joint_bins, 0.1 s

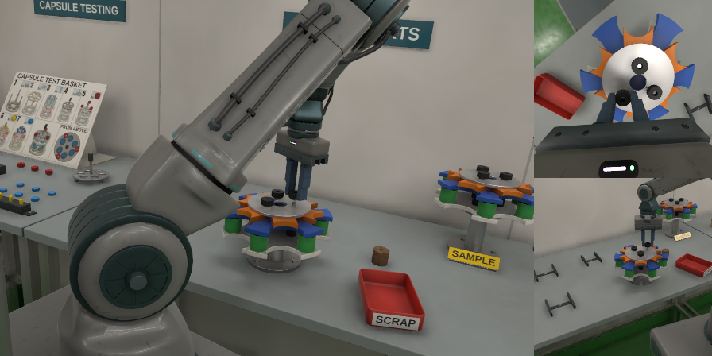R joints 35 41 60 100 -39 62 -123, 566 59 168, 0 1 -100, 33 94 1, 25. Torso joints 550. Base. Camera -242 -330 476, 83 47 -30, 52 -85 8

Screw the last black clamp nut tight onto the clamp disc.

128 128 128 129 128 127 128 0 128 128 128 128
